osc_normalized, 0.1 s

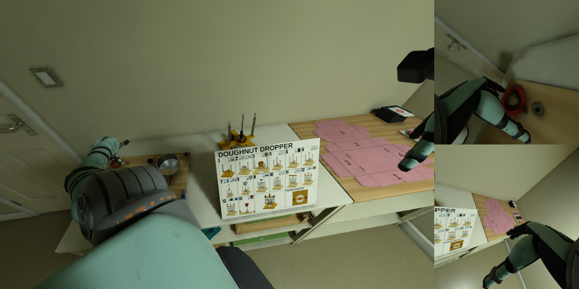R 405 10 482, 0 0 -100, 100 0 0, 81, tips 13 -10 103, 18 89 104, 3 90 105. L -72 849 46, 4 0 -100, 47 -88 2, 60, tips 13 10 103, 12 -89 104, 5 -36 62. Base. Head 52 41. Camera 70 69 654, 42 59 -69, 79 -61 -4

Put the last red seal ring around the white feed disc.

[0.000, 0.000, 0.000, 0.000, 0.000, 0.000, -1.00, 0.000, 0.000, 0.000, 0.000, 0.000, 0.000, 0.000, 0.000, 0.000, -0.011, 0.004, 0.006, 0.024, -0.036, 0.000, -0.31, -0.001, -0.010, -0.001, 0.000, 0.018, 0.006, 0.000, 0.000, 0.000, 0.000, 0.000, 0.000, 0.000, 0.000]
